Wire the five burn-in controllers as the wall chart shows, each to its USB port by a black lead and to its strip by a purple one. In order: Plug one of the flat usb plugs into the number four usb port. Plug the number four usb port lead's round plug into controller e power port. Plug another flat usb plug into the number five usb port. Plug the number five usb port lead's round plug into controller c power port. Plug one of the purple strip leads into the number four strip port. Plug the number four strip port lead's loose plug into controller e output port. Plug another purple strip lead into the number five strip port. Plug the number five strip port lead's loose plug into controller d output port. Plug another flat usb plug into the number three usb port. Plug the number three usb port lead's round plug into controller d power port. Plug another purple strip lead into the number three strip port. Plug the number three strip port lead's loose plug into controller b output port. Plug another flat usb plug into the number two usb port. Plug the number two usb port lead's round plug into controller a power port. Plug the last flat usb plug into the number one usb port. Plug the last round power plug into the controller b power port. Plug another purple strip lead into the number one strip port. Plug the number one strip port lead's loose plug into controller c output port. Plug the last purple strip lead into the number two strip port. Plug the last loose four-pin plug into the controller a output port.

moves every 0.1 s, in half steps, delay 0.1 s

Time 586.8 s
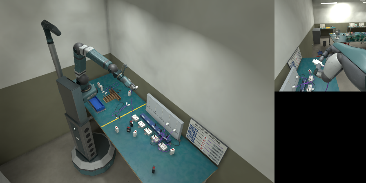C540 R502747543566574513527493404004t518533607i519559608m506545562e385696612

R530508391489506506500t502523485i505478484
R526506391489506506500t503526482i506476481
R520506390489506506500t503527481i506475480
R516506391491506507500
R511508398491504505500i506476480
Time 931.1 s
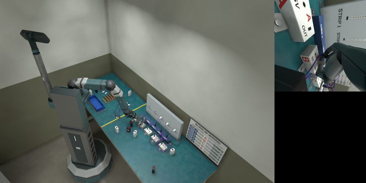C540 R521897581541574446581498559003t513535605i518562609m506545563e443776593

R498512498
R498508498
R498506498
hold
R498506498
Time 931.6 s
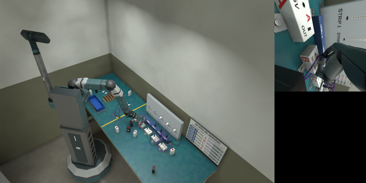C540 R521897581540574446581498559003t514535606i518561609m506545563e443775593

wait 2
Rt507524485i505476482m500500501
Rt505511494i503487491m500499505
R498506498t504495500i500503497m500497508
Rt502489501i498509499m500499507
Rt501488501i497510499m500500508
Rt500491501i497509500m500500504
Rt500497500i498505500m500501505
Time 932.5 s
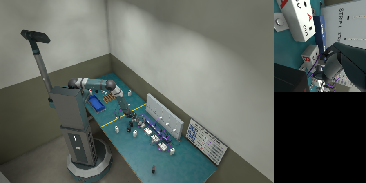C540 R520898581540574446581499559016t516525606i517570607m506543572e443775593

Rm500501504
hold
hold
R500498502i499499500
R495490507m499501502
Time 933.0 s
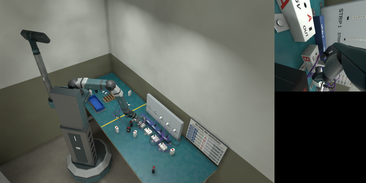C540 R520897581540574446581499559020t517524606i516573607m506544576e443775593

R492482513500498500500i499498500m499500501
R487478516i500498500m500500499
R487476516500498500500i500498500m500500498
R488480514500498500500m500500498
R492480511500498500500
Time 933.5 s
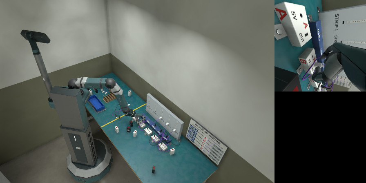C540 R518892584541574447580498560019t517524606i517571608m506544576e442769595

R495476505
R500460500
R500440498
R500416498
R500400500
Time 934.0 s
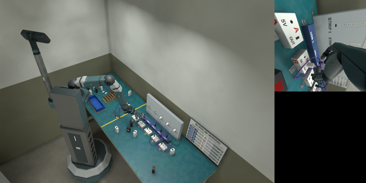C540 R517881585542574448579498561019t517524606i517570607m506544575e440756595

R500392500
R500390498
R500396498
R500406498
R500428498
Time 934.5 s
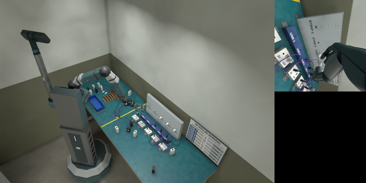C540 R517854586542574448579498561019t517524606i517570607m506544575e430734596

R500450498
R500474498
R500488498
hold
hold
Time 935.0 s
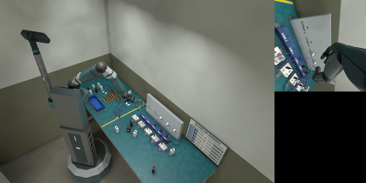C540 R517844585542574448579498561019t517524606i517570607m506544575e426729596

hold
R502512500
R502526500
R504544503
R504558503
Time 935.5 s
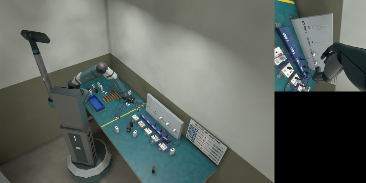C540 R517849585542574448579498561019t517524606i517570607m506544575e429733596

R502570502
R502574500
R500574502
R500572502
R500570502
